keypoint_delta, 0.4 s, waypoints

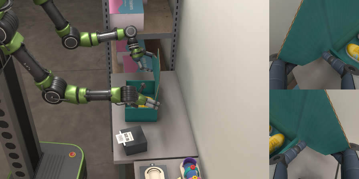R 101 1264 1340, 76 61 24, 56 -42 -71, 36, tips 0 -26 146, 12 28 147, -12 25 147. L 105 1265 1674, 76 60 -25, -57 42 -70, 36, tips 0 26 145, 12 -28 147, -12 -25 147. Base. Camera 1438, 0 65 76, 100 0 0

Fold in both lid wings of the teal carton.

R474512527541452500516467490t500503500i500496500m500498500 L474512472540451501516465511t500499501i500504500m500503500 B500500500
